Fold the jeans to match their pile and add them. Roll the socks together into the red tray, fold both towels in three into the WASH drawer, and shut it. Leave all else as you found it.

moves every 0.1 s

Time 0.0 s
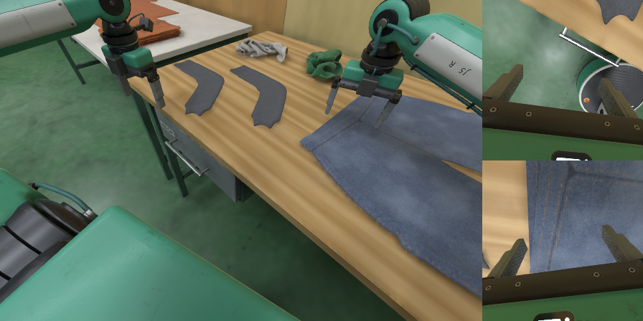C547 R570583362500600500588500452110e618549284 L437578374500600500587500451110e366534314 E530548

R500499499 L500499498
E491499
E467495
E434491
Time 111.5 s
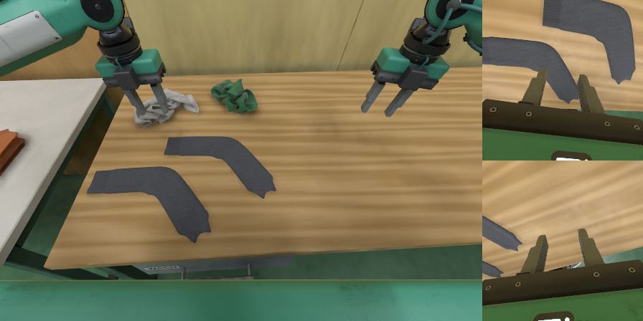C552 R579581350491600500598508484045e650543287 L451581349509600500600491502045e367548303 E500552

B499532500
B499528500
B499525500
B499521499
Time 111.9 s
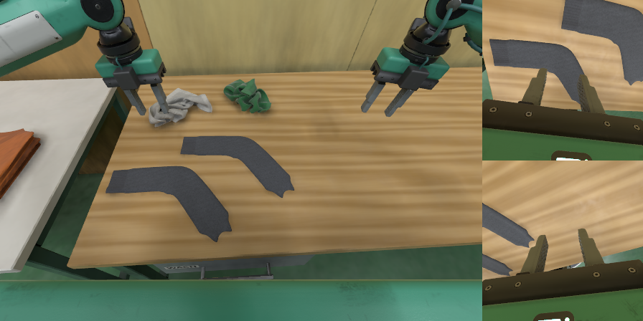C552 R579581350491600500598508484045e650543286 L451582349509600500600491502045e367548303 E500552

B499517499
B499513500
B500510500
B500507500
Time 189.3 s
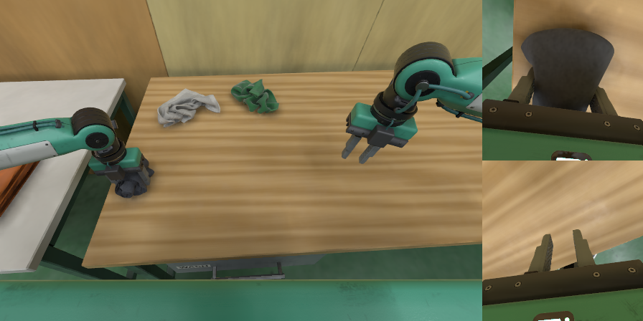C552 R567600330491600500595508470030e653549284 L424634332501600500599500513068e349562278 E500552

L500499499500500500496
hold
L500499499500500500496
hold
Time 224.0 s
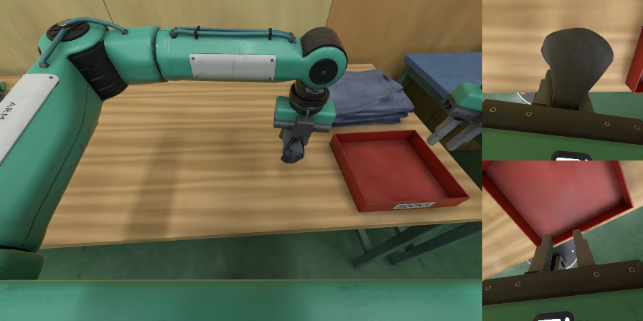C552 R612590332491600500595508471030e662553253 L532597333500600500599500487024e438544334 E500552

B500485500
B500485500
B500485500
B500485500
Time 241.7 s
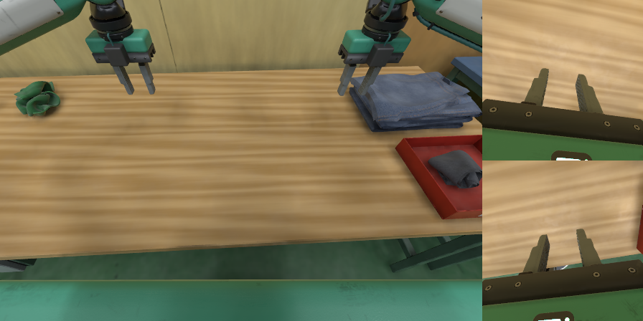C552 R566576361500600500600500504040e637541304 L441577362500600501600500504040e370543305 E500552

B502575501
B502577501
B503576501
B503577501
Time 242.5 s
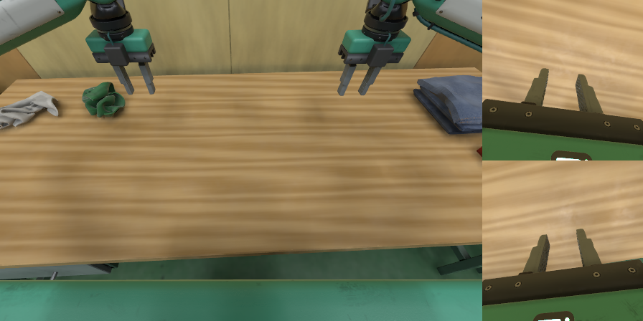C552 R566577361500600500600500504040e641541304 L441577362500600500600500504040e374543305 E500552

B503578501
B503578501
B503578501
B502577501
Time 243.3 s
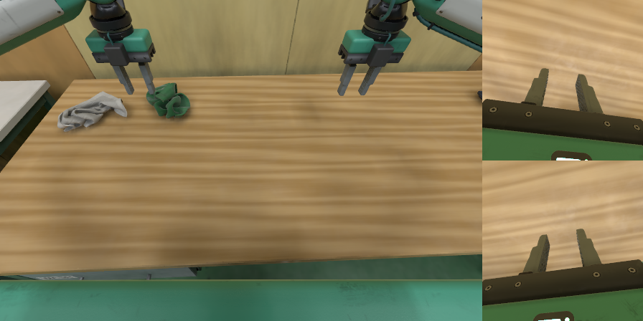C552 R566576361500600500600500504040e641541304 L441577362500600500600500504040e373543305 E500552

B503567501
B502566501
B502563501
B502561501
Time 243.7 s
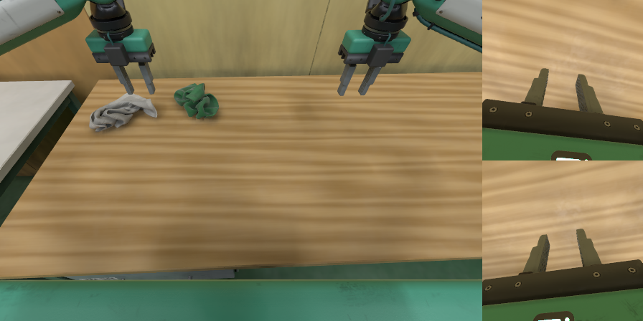C552 R566576361500600500600500504040e641541304 L441577362500600500600500504040e373543305 E500552

B502558501
B502555501
B502550501
B502548501
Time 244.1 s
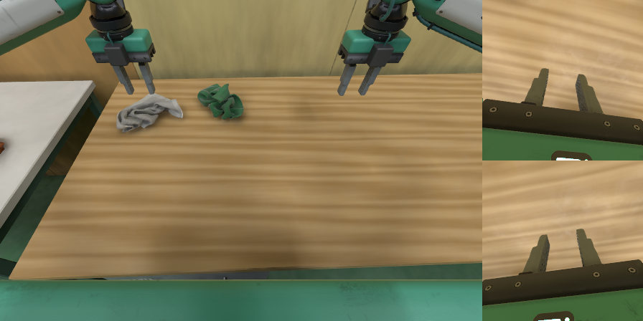C552 R566576361500600500600500504040e637541304 L441577362500600500600500504040e370543305 E500552

B502544500
B502542500
B501538500
B501534501
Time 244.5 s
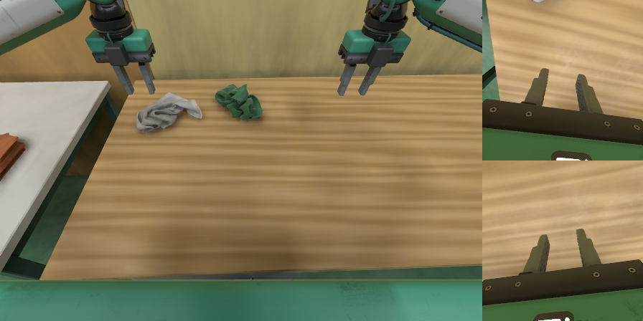C552 R566576361500600500600500504040e639541304 L441577362500600500600500504040e372543305 E500552

B501530501
B501526500
B501522500
B501518500
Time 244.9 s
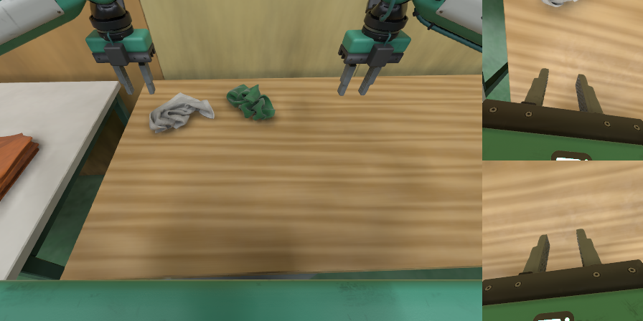C552 R566576361500600500600500504040e637541304 L441577362500600500600500504040e370543305 E500552

B500514500
B500510500
B500506500
hold
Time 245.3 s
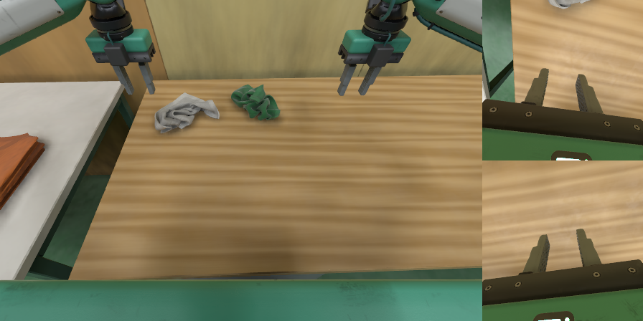C552 R566576361500600500600500504040e637541304 L441577362500600500600500504040e370543305 E500552

hold
hold
hold
hold
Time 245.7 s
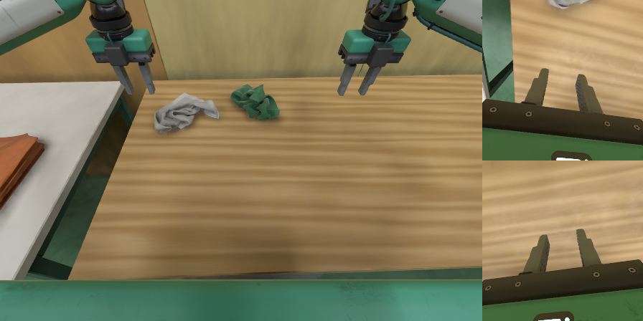C552 R566577361500600500600500504040e637541304 L441577362500600500600500504040e370543305 E500552

R490501508501500500530 L499502506500500500530
R480502518502500500500 L500504515
R469504528502500500500 L500508524
R464505533503500500500 L499510528
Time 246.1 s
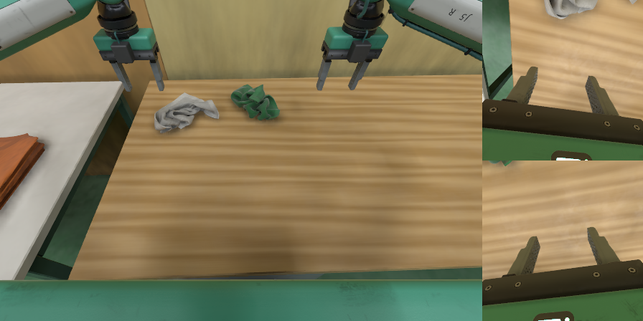C552 R559578368500600502600500504070e630540310 L441579368500600499600500504070e372544308 E500552

R461506535504500500500 L499510529
R461505535504500500500 L499509529
R461505535504500500500 L499508529
R462505536504500500500 L500509529e517502513
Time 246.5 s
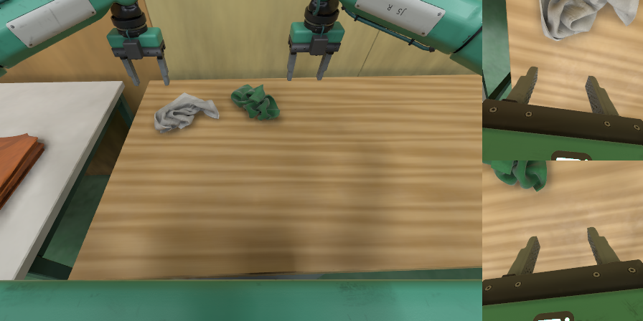C552 R540581385500600506600500504070e614540322 L441584382500600499600500504070e378546313 E500552

R461506536504500500500 L500509529e518502513
R462505535505500500500 L500509529e520503514
R464505532 L500509527e521503514
R469503529504500500500 L500507524
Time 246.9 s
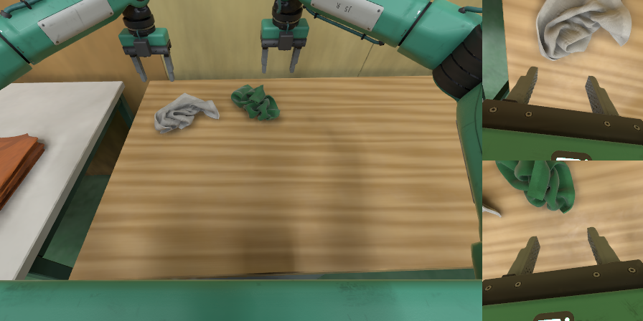C552 R526583398500599510600500504070e596541330 L441588393500600499600500504070e386547318 E500552

R475503523 L500505519
R482501517503500500500 L500503513
R490500509 L500501506
L501500501501500500500
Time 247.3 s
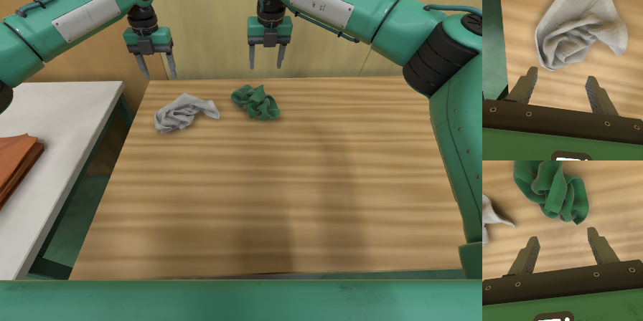C552 R518584406500599514600499504070e584541333 L440590399500600499600500504070e391547321 E500552

hold
hold
hold
hold
R497501495502498501485 L502506510504499501490
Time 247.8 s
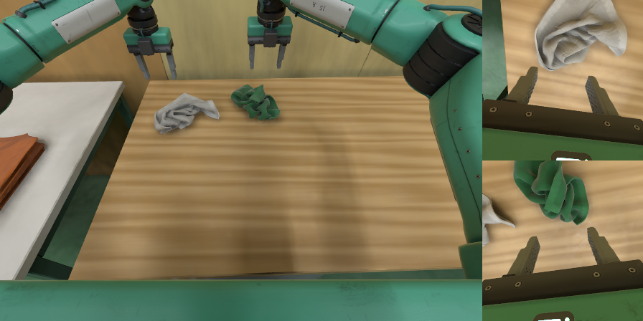C552 R518584406500599514600500504070e584541333 L440590399500600500600500504070e390547321 E500552

R492503491503495501500 L504513522507498501500
R488506488504492501500 L506521532511497501500
R485508487506490501500 L507526539514496502500
R483511485507489501500 L506531542516496502500e519514509
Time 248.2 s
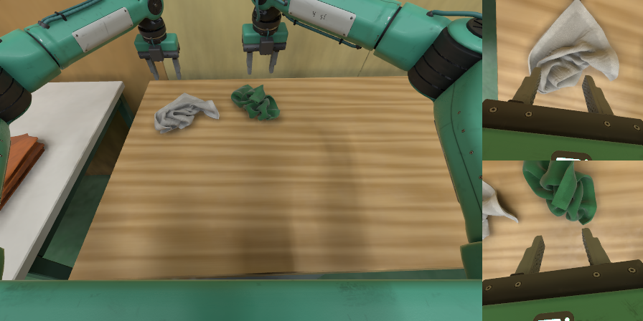C552 R514586402497598519599500512055e588543332 L442597410499599511600500507060e395551324 E500552

R483513485507488502500e507506499 L506531541517496502500
R484516486506488502500e507507499 L504530537518495502500
R483516486507488502500 L503531534518495502500
R484521487507487502500 L501532528515496501500
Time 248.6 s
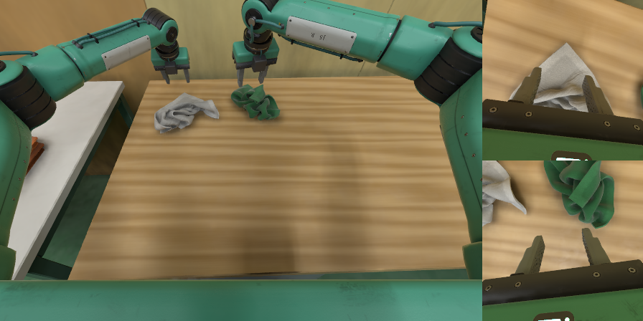C552 R505593396490595528595501531055e591545332 L444612429494593537599501515060e401557327 E500552

R486520490507486502500 L501531522512497501500
R488521492506486502500 L499528516
R489521493505487503500 L500524511
R491519494504489503500 L499519507501500500500
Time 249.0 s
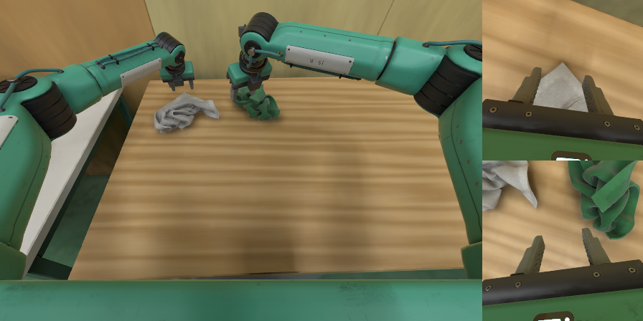C552 R500602392481592534587500549055e594551331 L443624436492589545598500518060e406564328 E500552

R494514496503491502500 L499513503
R497507497 L499506500
L500501499
hold
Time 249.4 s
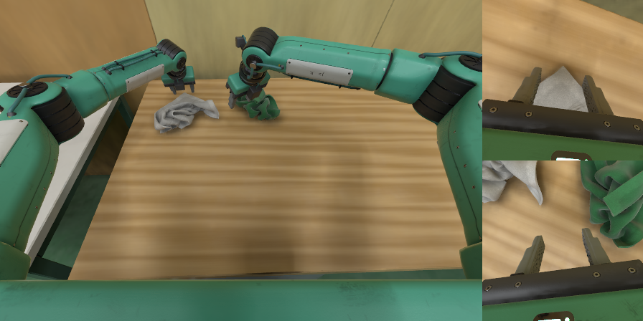C552 R498607391476591535583500556055e595554331 L443628438492588546598500518060e407567328 E500552

hold
L500503499
L500508498
L500510498
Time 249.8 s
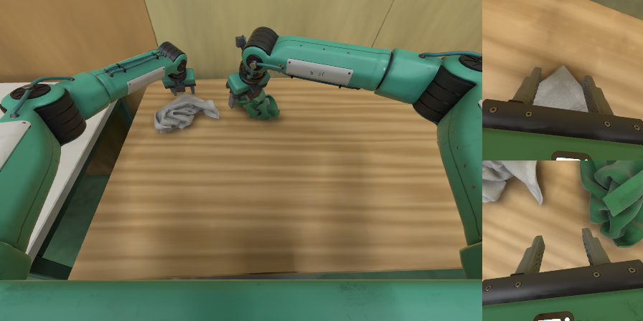C552 R498607391476591535583500556055e595554331 L443630438492588546598500518060e407568328 E500552

L500509499
L500505499
R500499499
hold
hold
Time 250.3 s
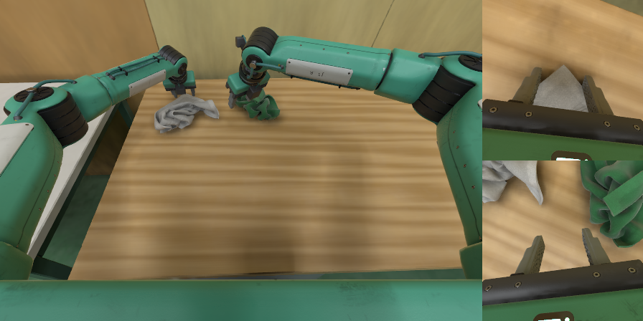C552 R498607391476591535583500556055e595554331 L443632438492588546598499518060e408569329 E500552

L500501498500500501490
L500501498500500501490
L499501498500500501490
L499501498500500500490
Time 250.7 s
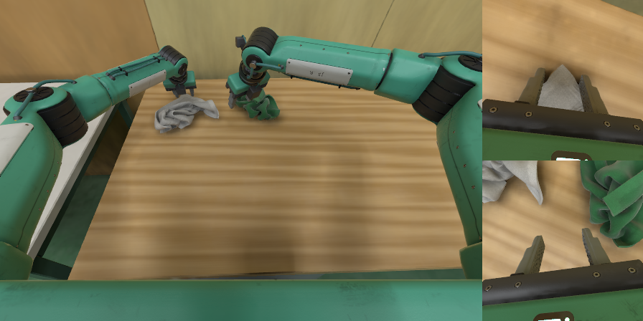C552 R498607391476591535583500556055e595554331 L443632438492588547598500518050e408569329 E500552

L499501498500500500490
L499501498499500501490
hold
L499501498500500501497
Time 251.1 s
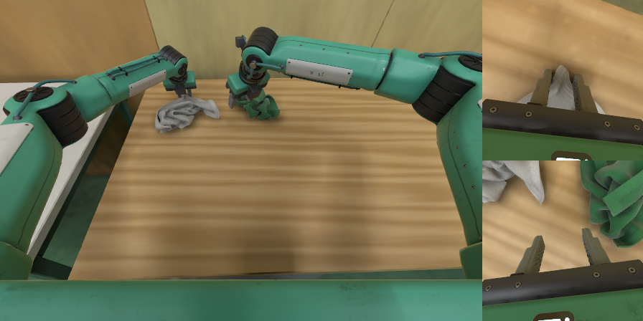C552 R498607391476591535583500556055e595554331 L443632438492588546598500518031e408569329 E500552

hold
hold
hold
L499501499499500500490
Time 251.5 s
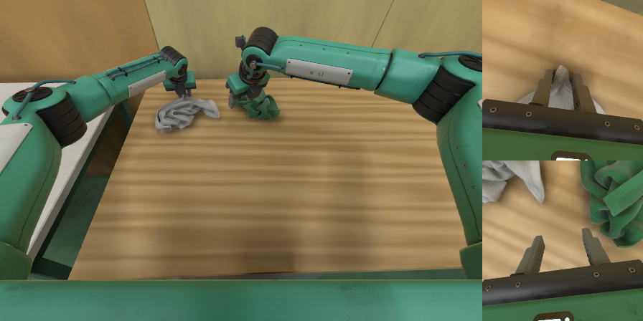C552 R498607391476591535583500556055e595554331 L443632438492588547598500517028e407569328 E500552

L499501499499500500490
L499501498500500500491
L499501498500500501491
L499501499500500501495
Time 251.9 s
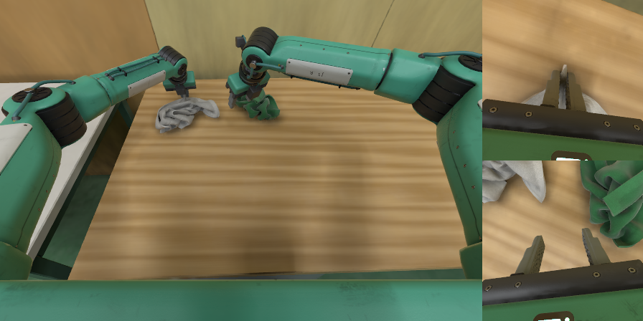C552 R498607391476591535583500556055e595554331 L443632438492588547598499517010e407569328 E500552

L500501499500500500495
hold
hold
hold
L499501498499499501490
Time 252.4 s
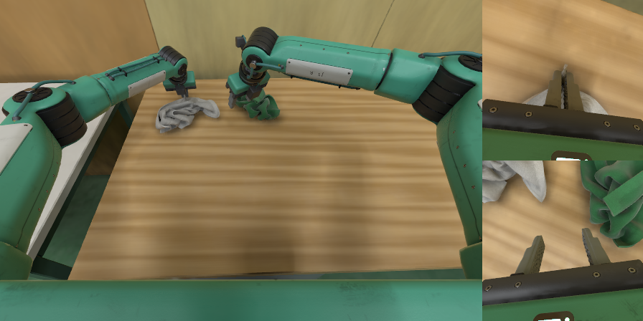C552 R498607392476591535583500556055e595554331 L443632438492588547599499517005e407569328 E500552

hold
hold
L499501499500500500500
hold
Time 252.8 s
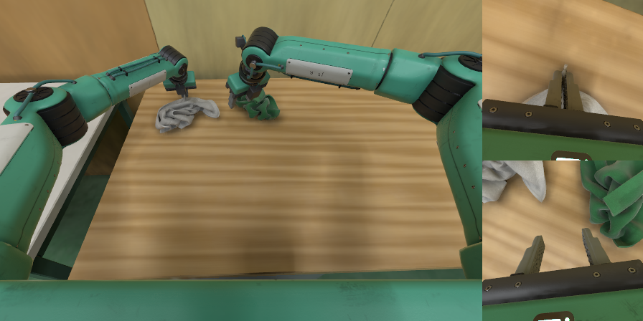C552 R498607391476591535583500556055e595554331 L443632438492588547598500518005e408569329 E500552

hold
R490502503 L500499499500501498500
R478506507 L500497498500503495500
R468512511 L499494498501505492500
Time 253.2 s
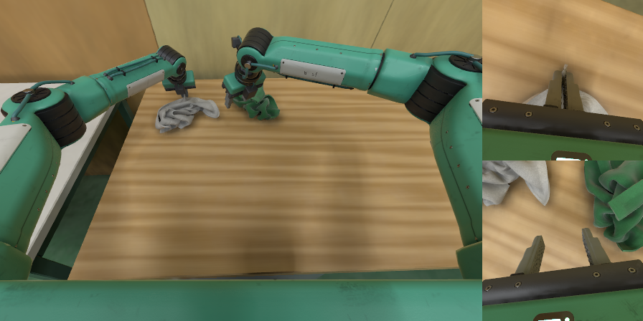C552 R494608393476591535583500556055e590555333 L443632437495588547599497516005e406570328 E500552

R464516514 L499491498501506490500
R466521515501500500500 L500489497501507488500
R472525516 L502489497500508486500
R480528516 L501488496500509486500e489505494
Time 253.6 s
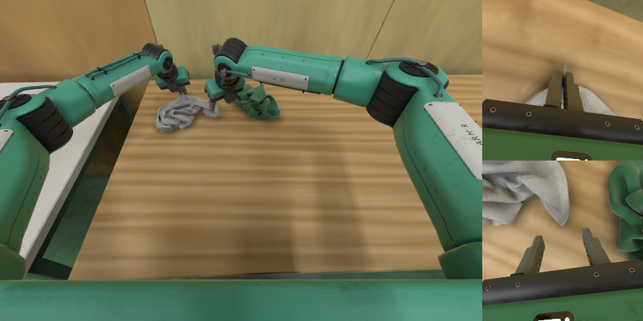C552 R480617399477591535583500556055e575560335 L443628437515587547598480506005e399571325 E500552

R487528514 L502488496500509486500
R494523510 L501490496500507489500
R498517506 L501493496500505492500
R501509503
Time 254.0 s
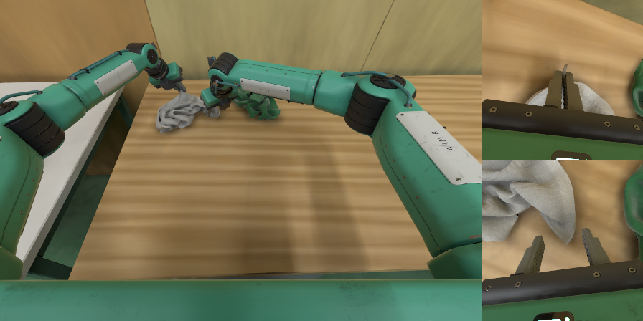C552 R476627404476591535583500556055e568566335 L443625436533583545594465496005e395573322 E500552

hold
L502498499500501500500
hold
hold
